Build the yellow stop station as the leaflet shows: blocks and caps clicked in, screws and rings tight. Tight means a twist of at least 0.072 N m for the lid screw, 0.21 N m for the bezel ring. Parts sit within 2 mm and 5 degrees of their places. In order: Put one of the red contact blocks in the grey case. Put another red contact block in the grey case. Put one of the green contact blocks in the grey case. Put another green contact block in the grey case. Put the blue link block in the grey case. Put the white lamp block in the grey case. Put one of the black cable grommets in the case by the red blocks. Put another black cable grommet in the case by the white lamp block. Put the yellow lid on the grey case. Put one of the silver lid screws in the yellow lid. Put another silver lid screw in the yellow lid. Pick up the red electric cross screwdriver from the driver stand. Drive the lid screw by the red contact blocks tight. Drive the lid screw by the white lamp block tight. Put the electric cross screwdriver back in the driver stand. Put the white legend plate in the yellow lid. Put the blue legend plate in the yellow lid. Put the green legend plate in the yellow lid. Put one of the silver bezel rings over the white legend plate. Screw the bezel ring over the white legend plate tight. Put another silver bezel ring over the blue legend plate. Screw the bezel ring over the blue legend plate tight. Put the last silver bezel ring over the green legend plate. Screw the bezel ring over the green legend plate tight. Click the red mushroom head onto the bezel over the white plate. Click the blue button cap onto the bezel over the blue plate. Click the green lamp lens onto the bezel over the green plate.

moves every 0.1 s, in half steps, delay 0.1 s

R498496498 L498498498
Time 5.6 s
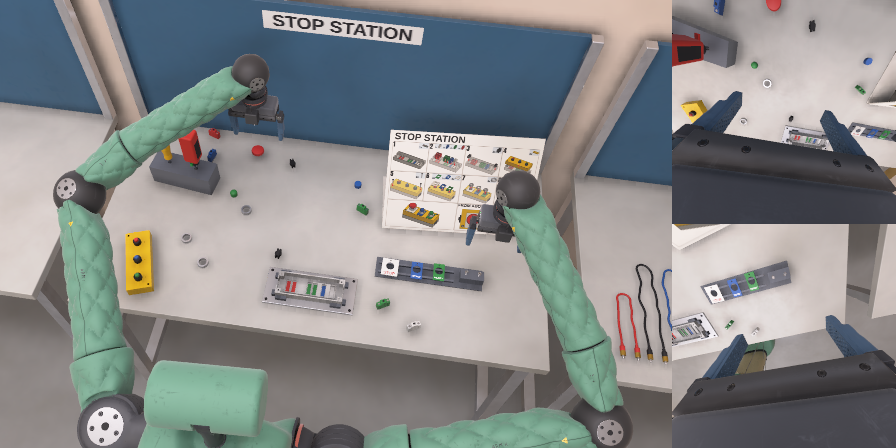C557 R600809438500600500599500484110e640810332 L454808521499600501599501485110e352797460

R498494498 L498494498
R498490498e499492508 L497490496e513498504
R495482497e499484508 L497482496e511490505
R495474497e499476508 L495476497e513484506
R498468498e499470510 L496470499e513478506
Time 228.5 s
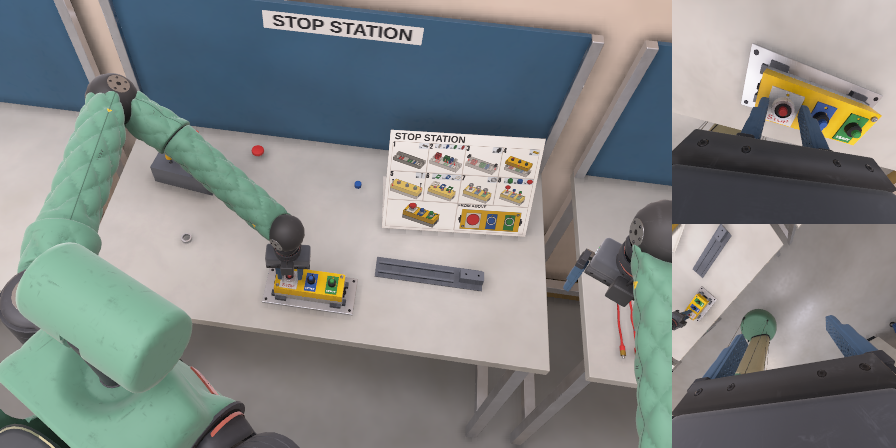C557 R612719356500600500581500441110e599720243 L476861443499600500598501518042e373757497

L496498501500392498500
L498498498500394500500
L496498499500392500500e497534494
L498498500500392500500
L498498500500392500500
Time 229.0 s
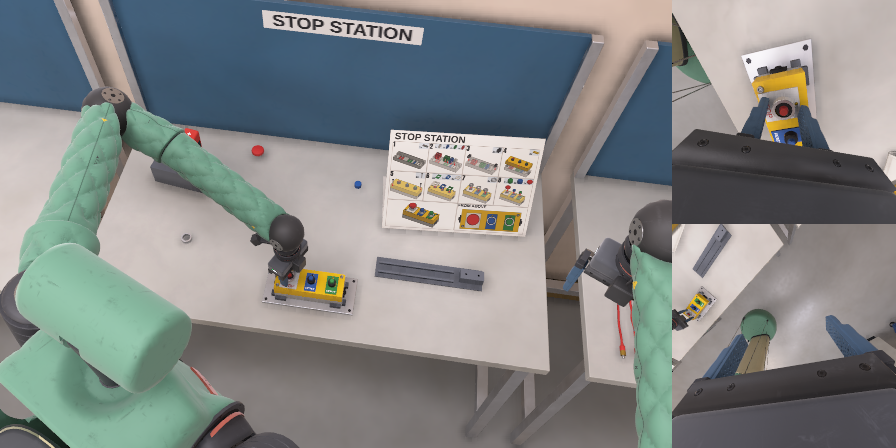C557 R612719356500600500581500441110e599720243 L476861443499600499536501593042e369766496

L498500498500392500500e495534495
L496498499502390500500
L498498498502392500500e495532495
L496500499500392500500
L498498500500394500500e495534493
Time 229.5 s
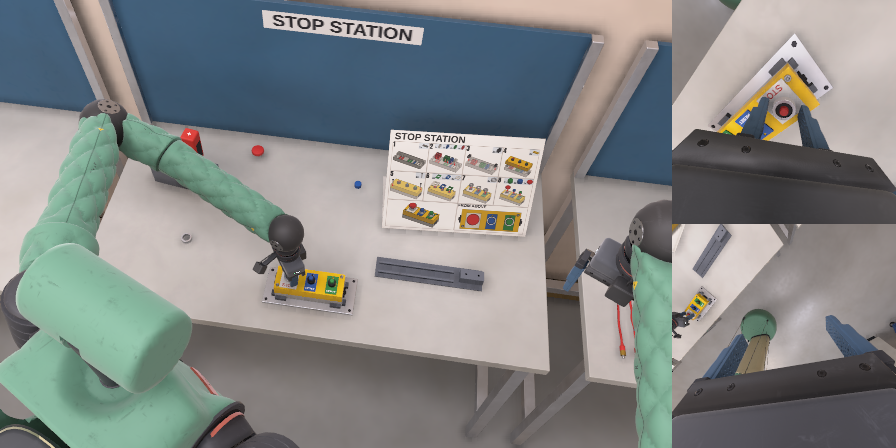C557 R612719356500600500581500441110e599720243 L476861443500600499438501579042e365775494

L496498501500392500500
L498498500500392500500e495532493
L496498499500390500500
L498498498500392500500e497534490
L498498500500398500478
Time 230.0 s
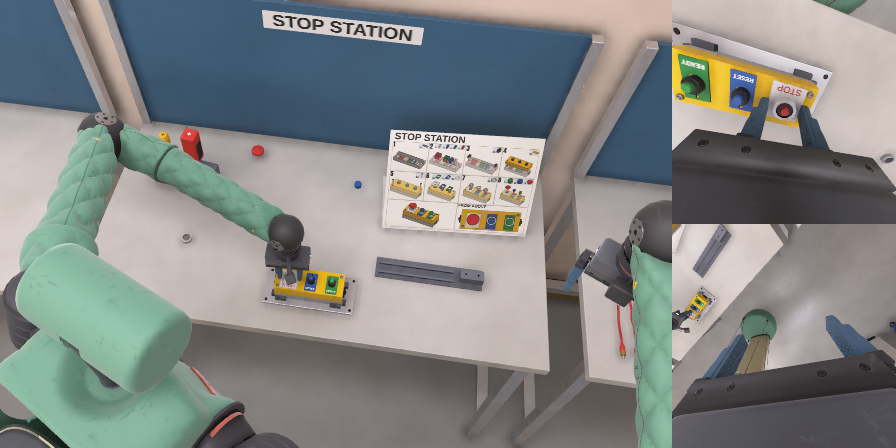C557 R612719356500600500581500441110e599720243 L476861443501600499401501488042e362784491

L498498500502438500500
L496500499502478500500
L498498500500496500500
hold
hold
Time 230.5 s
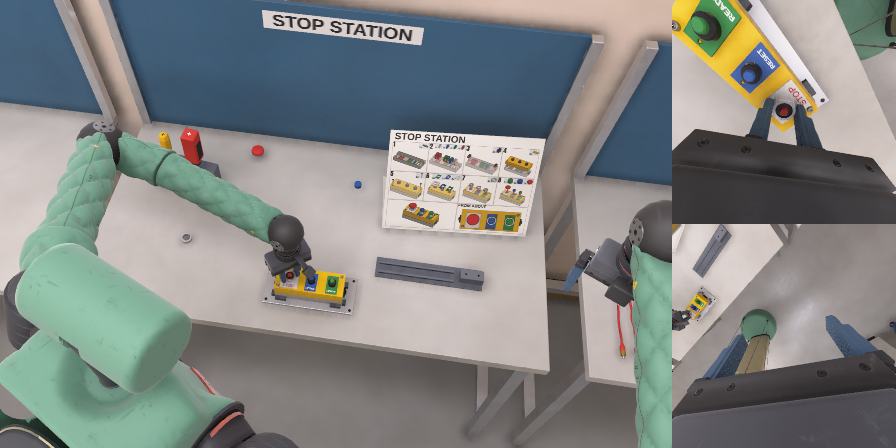C557 R612719356500600500581500441110e599720243 L476861443500600500413500451030e361787490

hold
hold
L496498499500546498500e513480506
L496498499500592498500
L498498498500608500500
L498498498502608500500e520468511
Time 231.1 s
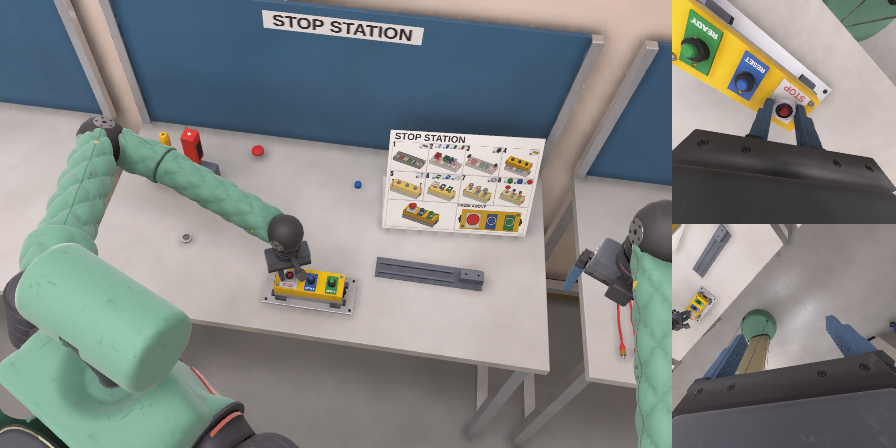C557 R612719356500600500581500441110e599720243 L476861443500600499400500493030e363782492

L498498498500608498500
L496498499500608500500
L496498499500608500500e521472507
L496498499500610500500
L496498499500608500500e521470507
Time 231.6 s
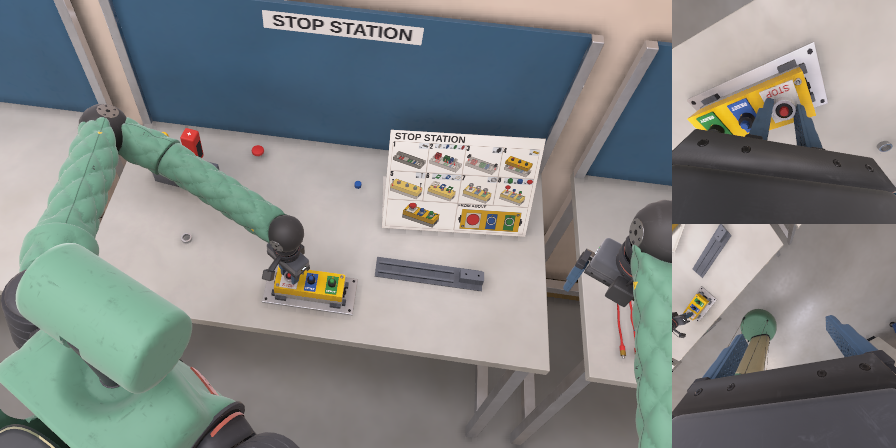C557 R612719356500600500581500441110e599720243 L476861443500600499443500582030e366773494

L498496498500606500500
L498498498500608500500e525468506
L498498500500608500500
L498498500500606500500e525470504
L498498500500606500500
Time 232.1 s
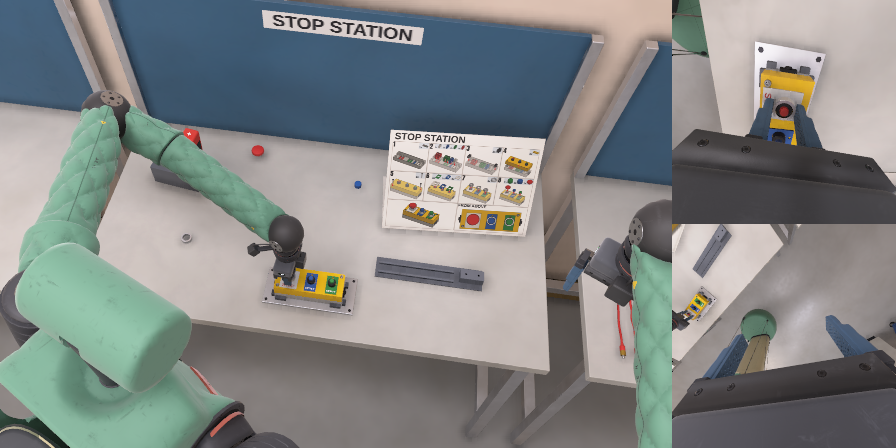C557 R612719356500600500581500441110e599720243 L476861443499600500541501591030e370764496

L496498501500608500500e521468505
L496496499500608500500
L498496498500608500500e527472502
L498496498500606500500
L498496500500608500500e529466502
